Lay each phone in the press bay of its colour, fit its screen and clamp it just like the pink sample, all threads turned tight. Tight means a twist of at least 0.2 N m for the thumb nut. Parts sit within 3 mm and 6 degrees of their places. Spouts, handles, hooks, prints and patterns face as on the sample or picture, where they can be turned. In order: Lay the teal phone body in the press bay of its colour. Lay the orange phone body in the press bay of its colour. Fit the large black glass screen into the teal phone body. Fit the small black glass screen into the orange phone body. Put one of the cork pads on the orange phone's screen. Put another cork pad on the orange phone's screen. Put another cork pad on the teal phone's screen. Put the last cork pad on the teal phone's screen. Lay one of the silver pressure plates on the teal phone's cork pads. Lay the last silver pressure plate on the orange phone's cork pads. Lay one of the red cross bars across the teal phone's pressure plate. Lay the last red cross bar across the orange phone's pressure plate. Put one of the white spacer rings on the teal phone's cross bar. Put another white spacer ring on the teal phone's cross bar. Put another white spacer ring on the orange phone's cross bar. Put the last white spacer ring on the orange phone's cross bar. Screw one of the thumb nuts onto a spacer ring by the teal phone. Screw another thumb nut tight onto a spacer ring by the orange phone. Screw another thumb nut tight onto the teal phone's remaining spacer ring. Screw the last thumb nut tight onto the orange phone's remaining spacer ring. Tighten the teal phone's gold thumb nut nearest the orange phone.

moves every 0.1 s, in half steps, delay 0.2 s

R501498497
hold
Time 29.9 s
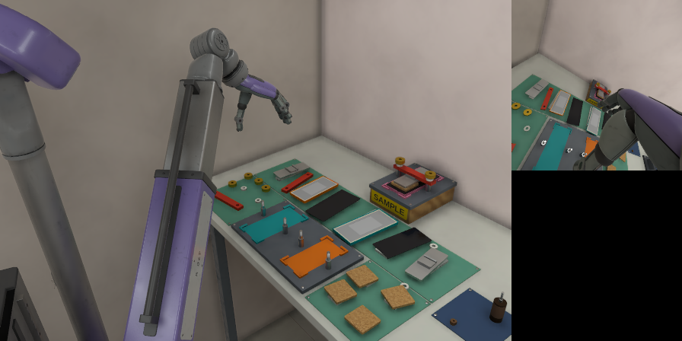C530 R497612506500600500594500533093t515490622i521603619m504605623r487605619l472601598e468577473

R501500497
Re500500500
hold
Re499500503
Re497498499
Re498498501
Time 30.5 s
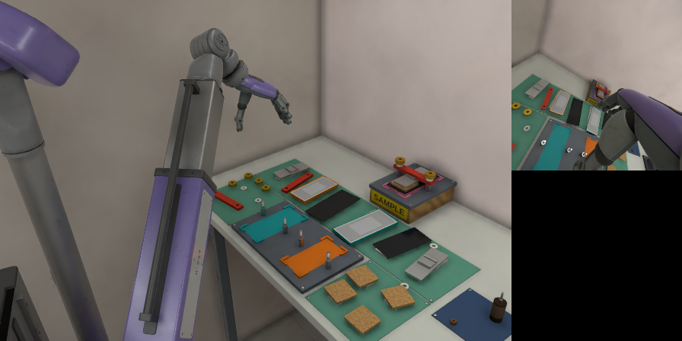C530 R497612506500600500594500533093t515490622i521603619m504605623r487605619l472601598e468577473

Re500498500
Re500498500
Re498498501
Re500498500
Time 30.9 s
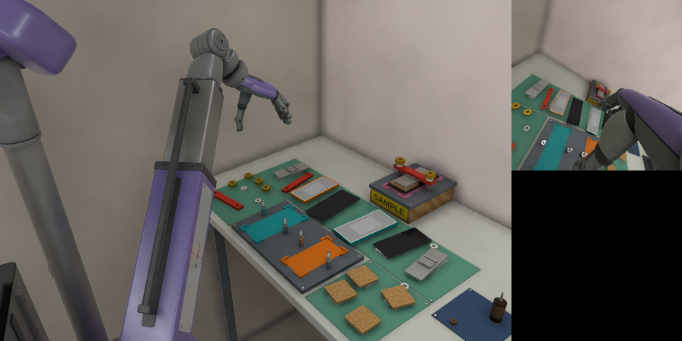C530 R497612506500600500594500534093t515490622i521603619m504605623r487605619l472601598e468576473

Re500496500
Re500498500
R501500497e500498500
Re499496498
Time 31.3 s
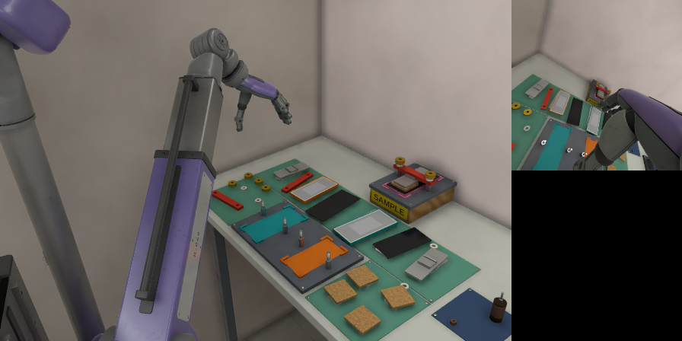C530 R497612506500600500594500533093t515490622i521603619m504605623r487605619l472601598e468576472

Re500496500
Re500496500
Re500496500
Re500494500
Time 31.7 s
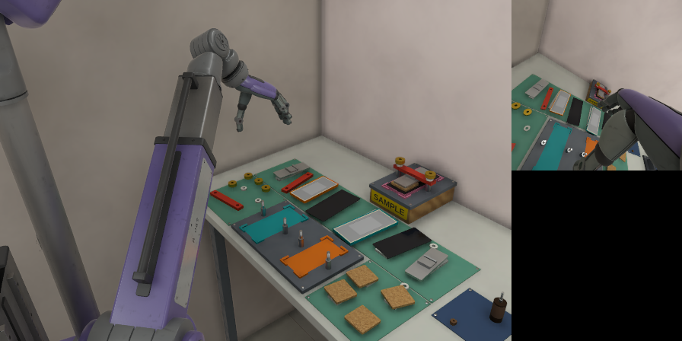C530 R497612506500600500594500533093t515490622i521603619m504605623r487605619l472601598e468575472

Re499494498
Re500494500
Re499494498
Re500494500
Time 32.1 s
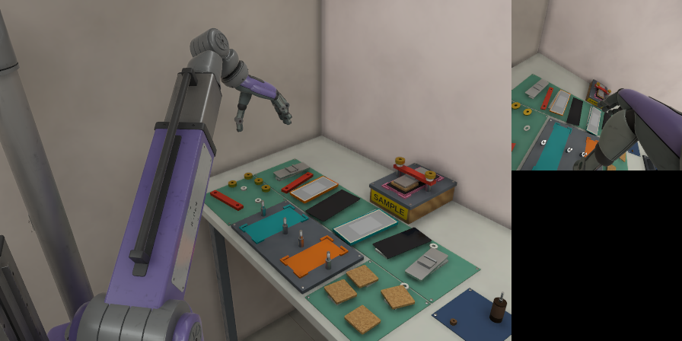C530 R497612506500600500594500533093t515490622i521603619m504605623r487605619l472601598e467574471

Re499494498
Re497494499
Re499494498
Re500492500
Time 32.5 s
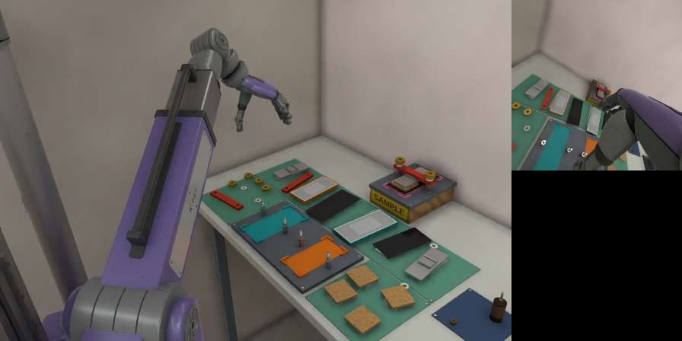C530 R497612506500600500594500533093t515490622i521603619m504605623r487605619l472601598e467573470

Re497494499
Re500492500
Re500492500
Re499492498
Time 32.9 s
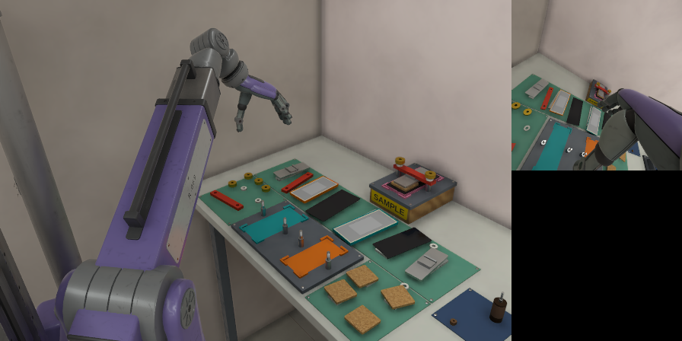C530 R497612506500600500594500533093t515490622i521603619m504605623r487605619l472601598e467571470

Re499494498
R501496497e497494499
Re501496502
hold
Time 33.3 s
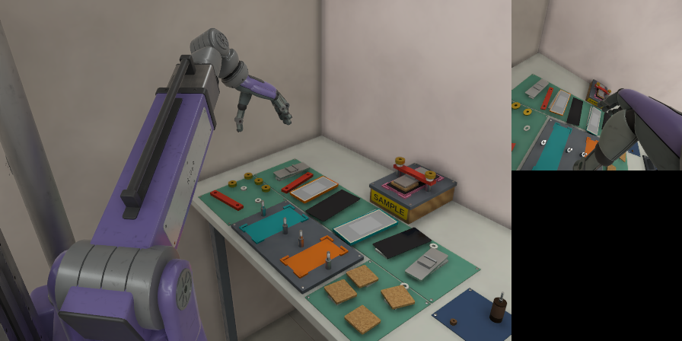C530 R497612506500600500594500533093t515490622i521603619m504605623r487605619l472601598e467570469

Re501498502
hold
Re500496500
hold
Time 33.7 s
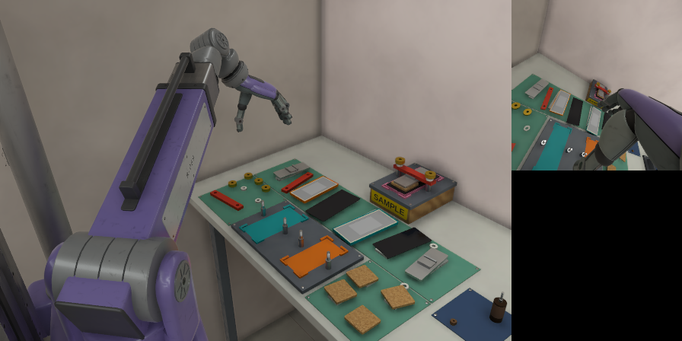C530 R497612506500600500594500533093t515490622i521603619m504605623r487605619l472601598e467570469

hold
hold
hold
hold
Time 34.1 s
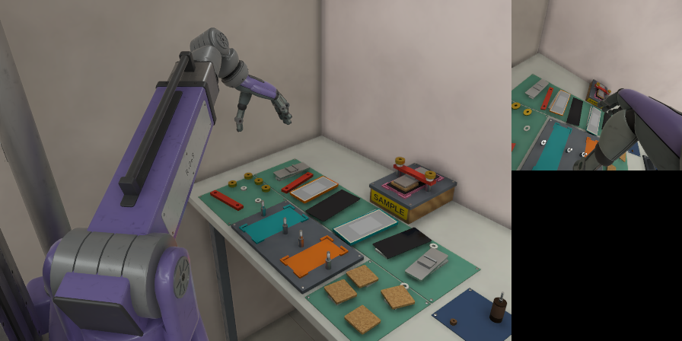C530 R497612506500600500594500533093t515490622i521603619m504605623r487605619l472601598e467569469

Ri501500500r500493502l500499501
Ri502500500m501500500r500469502l501484506
Rm502500500r502440484l505455503
Rm502500500r503439461l508440484
Ri501500500r501461458l508454470
Rr501488478l505477474
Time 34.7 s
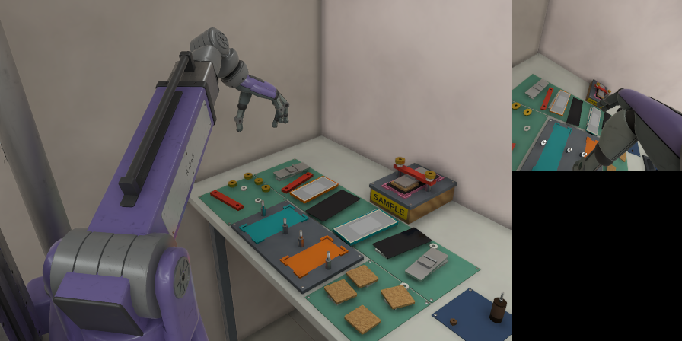C530 R497612506500600500594500533093t515490622i523603619m506605623r489545605l477556601e467569469

Rr501498492l503493484
Rr501499497l502498496
R509506496500506500500l502499497
R526522492500518500500l502499497
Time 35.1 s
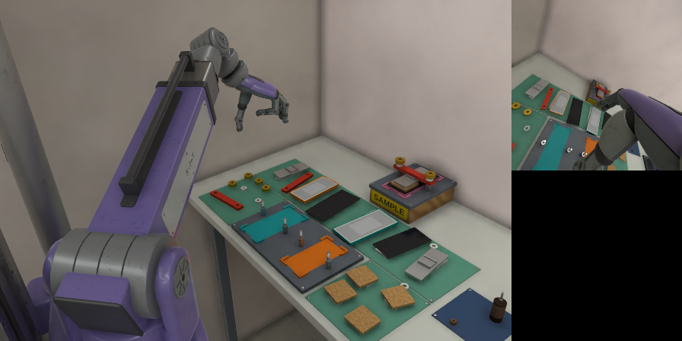C530 R497612506500600500594500533093t515490622i524603619m506605623r491532581l480533574e467569469

R549546487500534500500r500500498
R573568480500550500500
R588586477500560500500
R594592476500564500500
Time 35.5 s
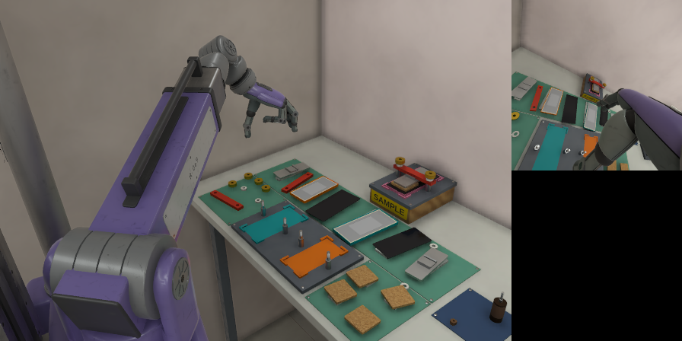C530 R504619504500600500599500517093t515490622i524603619m506605623r491531579l481532571e470573471

R593596474502566499500t500504500i500497501m500497500
R592596475501564497500t500505500i500496501m500495500
R590598476499562498500t500505500m500495500
R588600477499562498500
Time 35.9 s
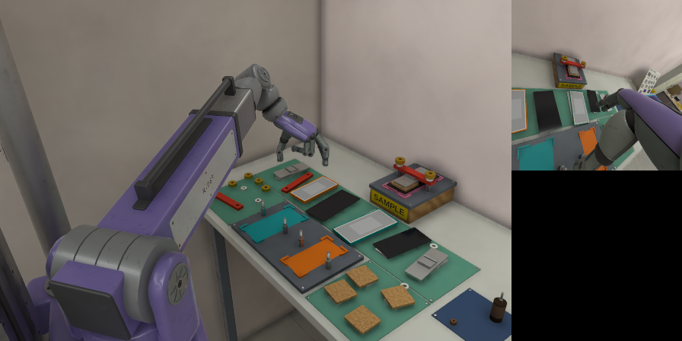C530 R523638499499600501596501471093t515492622i524602620m506603623r491532578l482532571e485588479

R588602477500562500500i500499501
R585602477500558500500
R577594478500552500500
R563578482499544498500
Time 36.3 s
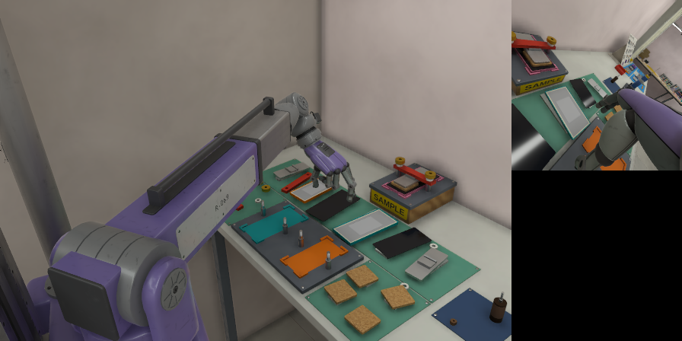C530 R541660495500600500574500433088t515496622i524599621m506600623r491532578l482532571e504606487

R546558486499534498500
R529538490500522500500
R516518494500510500500
R507508496500506500500
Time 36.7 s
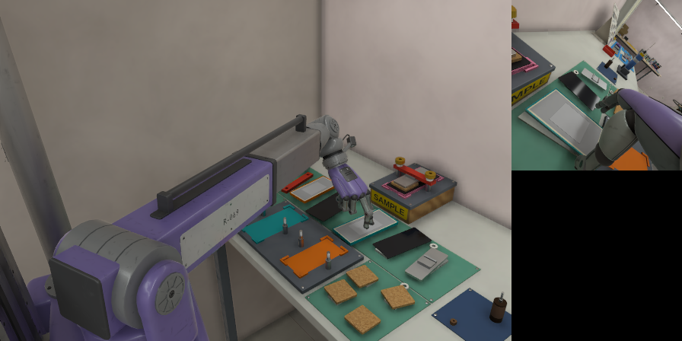C530 R554676492500600500550500414088t515496622i524598621m506600623r491532578l482532571e524623493

R503502498
hold
hold
hold
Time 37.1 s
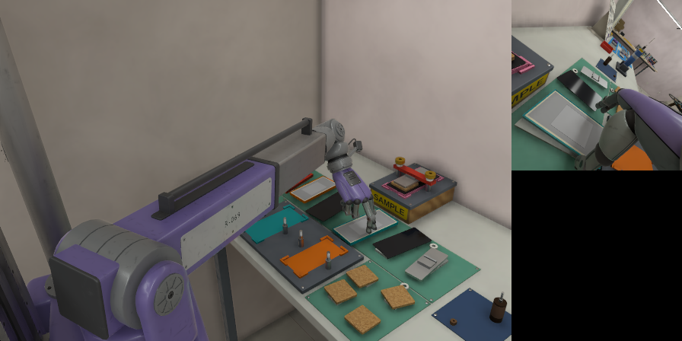C530 R555678492500600500548500412088t515496622i524598621m506600623r491532578l482532571e525624493

hold
hold
R499496496
hold
R498496497
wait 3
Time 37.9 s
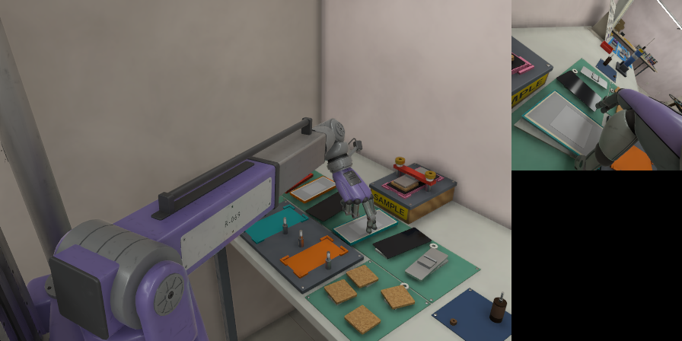C530 R555677492500600500548500412088t515496622i524598621m506600623r491532578l482532571e525624493

R499512498
R499528498
R497536499
R499536498
R499528498
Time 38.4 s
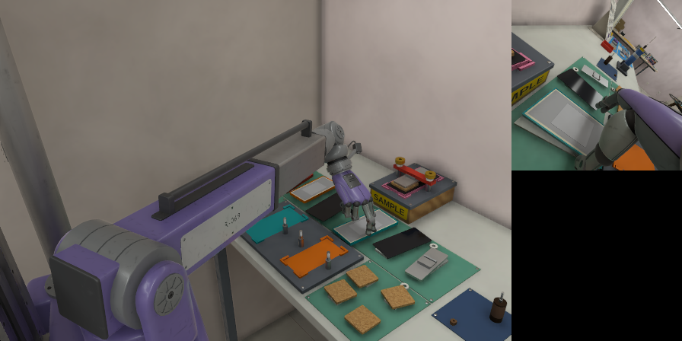C530 R555680492500600500548500412088t515496622i524598621m506600623r491532578l482532571e525626493

R501518497
R499510498
R499506498
hold
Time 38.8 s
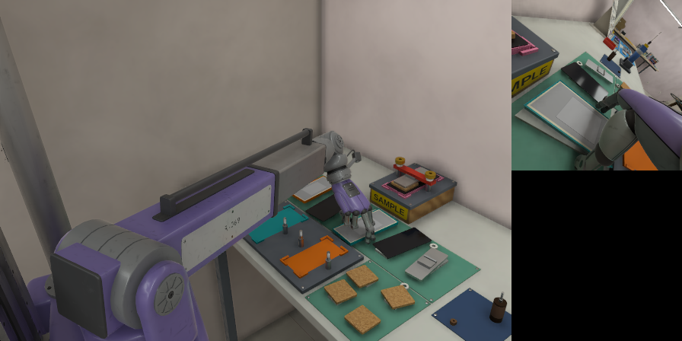C530 R555687492500600500548500412088t515496622i524598621m506600623r491532578l482532571e525631493

hold
R499496498
R499494498t500502500i500498500m500498500
Rt500505500i500495501m500495500
R501494497i500498501m500495500
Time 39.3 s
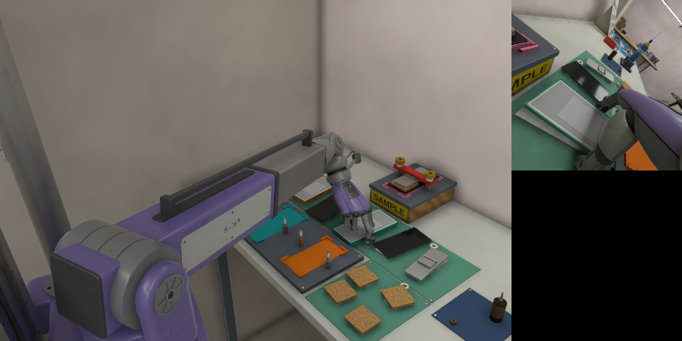C530 R555687492500600500548500412088t515496622i524598621m506600623r491532578l482532571e525632493

R501496497t500505500i500499501m500495500
Rt500505500i500496501m500495500
Rt500502500i500497501m500495500
Rt500499500i500496501m500495500
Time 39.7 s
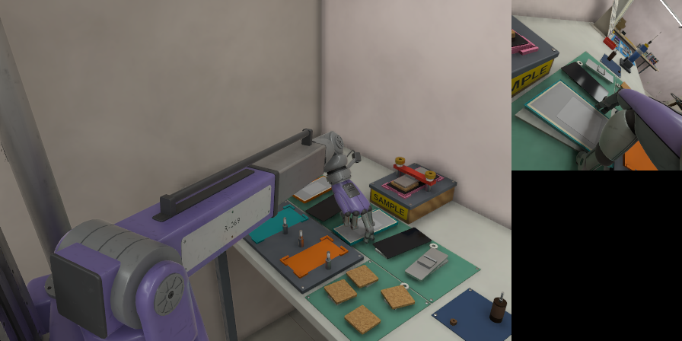C530 R555686492500600500548500412079t515501622i524595622m506594623r491532578l482532571e525631493

Ri500496501m500495500
Ri500495501m500501500
Ri500499500m501500500
Rt500520500i499493501m500491499r500499498l501500498
Rt502538495i499483501m500481497r500499496l502499497
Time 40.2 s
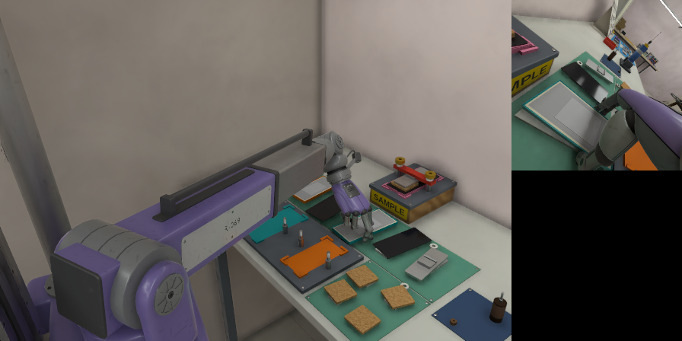C530 R555686492500600500548500412075t515500622i524589623m506590623r491532578l482532571e525631493

Rt503551488i498475500m499474495r500499496l502499496
Rr500499496l502499496
Rt504550487i498474499m499473494r500499496l502499496
Rr500499496l501499496
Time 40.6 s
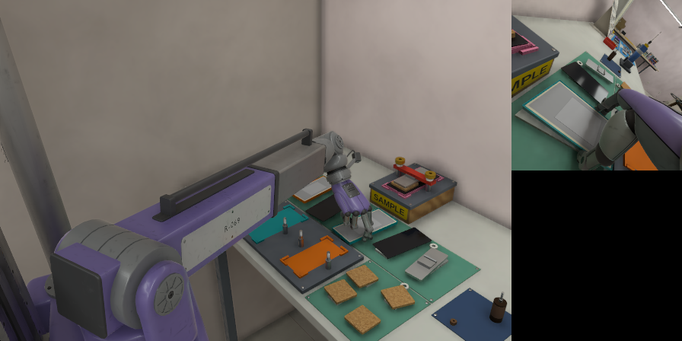C530 R555686492500600500548500412070t515503622i524589623m506588623r492531575l482531568e525631493

Rr500499496l501500496
Rr500499496l501500497
Rr500499496l501500497
Rr500499496
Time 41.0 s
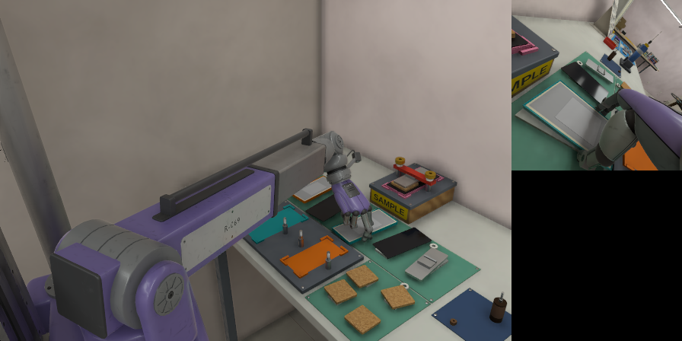C530 R555686492500600500548500412070t515504623i523588623m506588623r492529571l483530562e525631493

hold
Rt503550486r500500496l500501499
R499494498
R497482499
R481468501r500500497l501501499
R457456504500498500500
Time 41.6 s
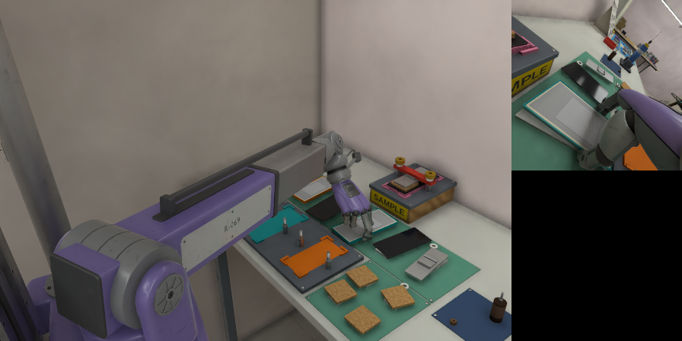C530 R555686492500600500548500412069t515504623i523588623m506588623r492528566l483530558e525630493

R426450508502496499500
R400450511500496500500
R382452514500496500500
R376452515500496500500
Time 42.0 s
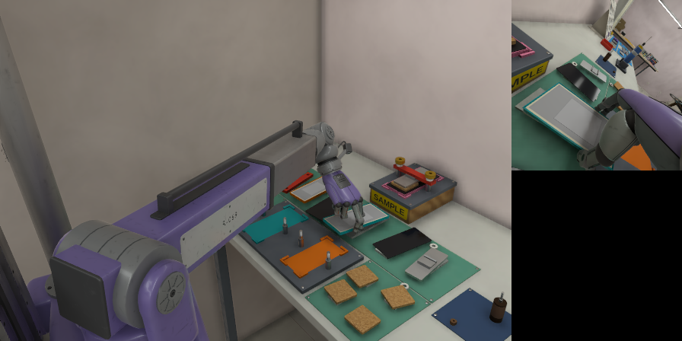C530 R546679493500600500549500413069t515504623i523588623m506588623r492528564l483531557e517624493

R371464516500496500500
R372478517500496500500
R374492516500496500500
R383502515499496503500
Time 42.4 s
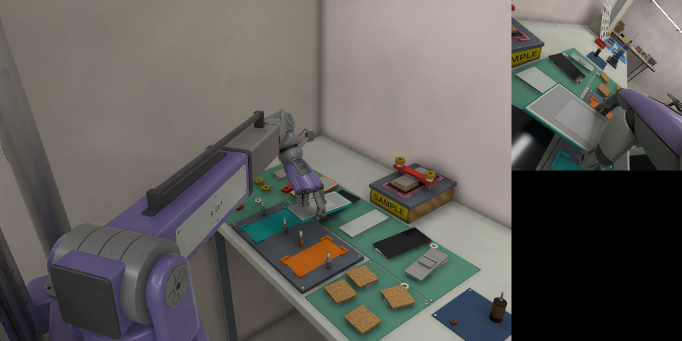C530 R518669497501600500552500415069t515504623i523588623m506588623r492528564l483531556e489616495

R404518511499496503500
R441538505
R471544503
R489536502
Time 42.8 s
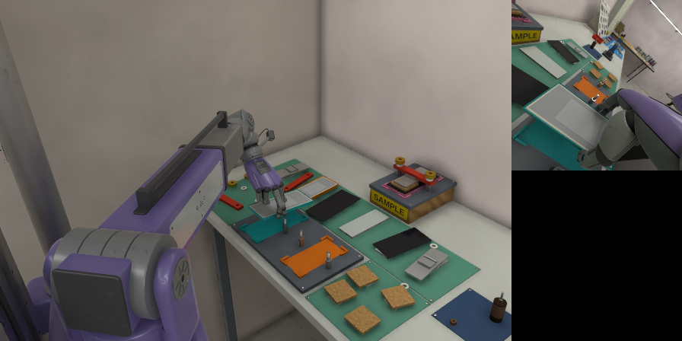C530 R498671499501600500554499416069t515504623i523588623m506588623r492528564l483531556e474618496

R497520499
R502510499
R501504497
hold
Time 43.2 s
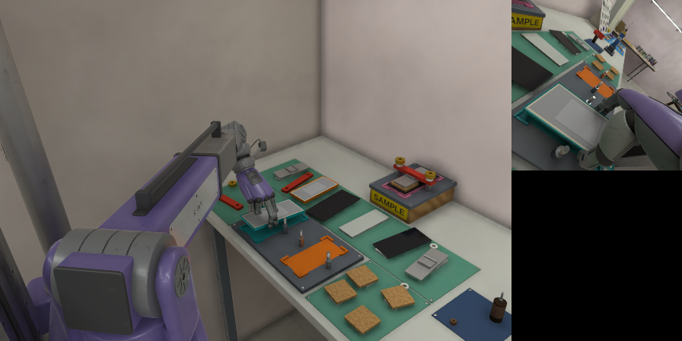C530 R494678500501600500554499416069t515504623i523588623m506588623r492528564l483531556e471624497

R501498497
Rt502549486
hold
hold
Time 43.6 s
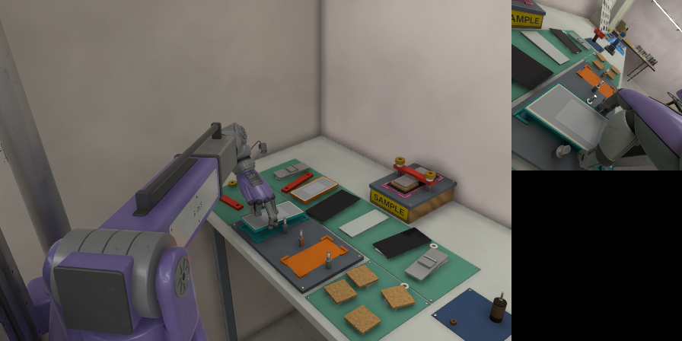C530 R494679500500600500554500416069t515504623i523588623m506588623r492528564l483531556e471625497

R502512499500496500500
R504526499500494500500
R503526498
R502520499t502538493i499480500m500479497
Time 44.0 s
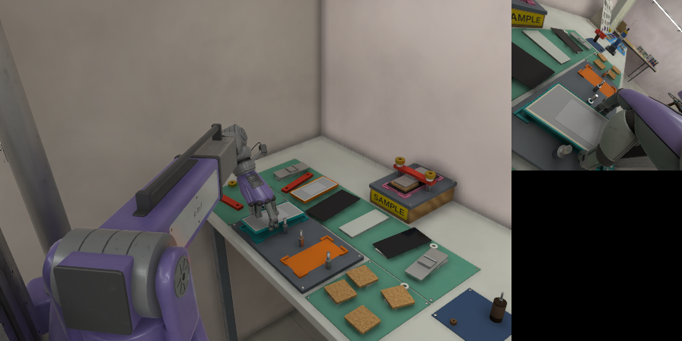C530 R494681500500600499556499417069t514504623i523588623m506588623r492528564l483531556e471626497

R501510497t500514500i500493501m500493500r500500499
Rt500499500i500501500m500501500r500500501
Rr499500500
Rr500500499
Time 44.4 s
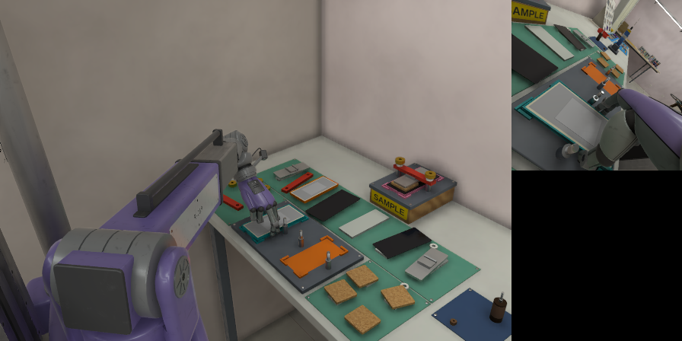C530 R495685500500600500557500418072t514503623i523590623m506589623r492528564l483531556e471629496

Rt500501500i500501500m500501500r500500499
Rt500498500i500503500m500503500
Rt500494499i500506498m500507499r500500503l500499504
Rt501492499i500508498m500509500r500499505l499500505
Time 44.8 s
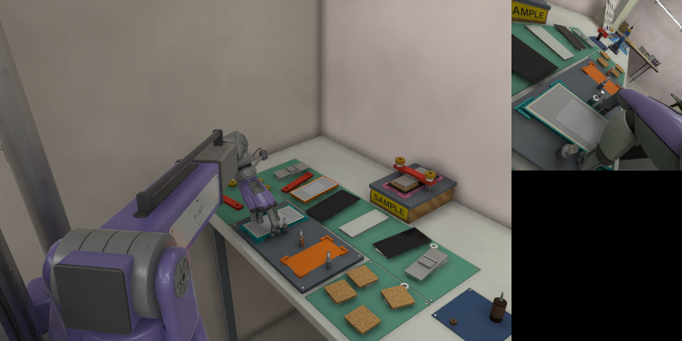C530 R495685500500600500557500418076t514501623i523592622m506591623r492528564l483531557e471629496

Ri500505499m500505500r499501508l499501509
Rt501497499i500501499l500501508
Rt500502500i500499500r499502505l500501505
Rt500503500r499502505
